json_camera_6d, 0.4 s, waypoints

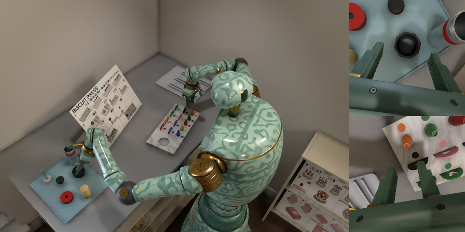R 93 -81 1601, -3 68 73, -62 56 -55, 32. L -449 217 1297, -52 62 58, -10 -72 68, 71. Base. Camera 1215, 2 -68 -73
{"right": {"position": [0.093, -0.081, 1.601], "rotation": [0.784, 0.468, -0.409, -0.621, 0.560, -0.549], "gripper": 0.032}, "left": {"position": [-0.449, 0.217, 1.297], "rotation": [-0.849, -0.293, -0.440, -0.104, -0.724, 0.682], "gripper": 0.071}, "base": [0.000, 0.000, 0.000]}

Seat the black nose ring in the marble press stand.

{"right": {"position": [0.093, -0.081, 1.601], "rotation": [0.784, 0.467, -0.409, -0.621, 0.560, -0.549], "gripper": 0.032}, "left": {"position": [-0.477, 0.267, 1.353], "rotation": [-0.852, -0.282, -0.441, -0.108, -0.730, 0.675], "gripper": 0.071}, "base": [0.000, 0.000, -0.001]}
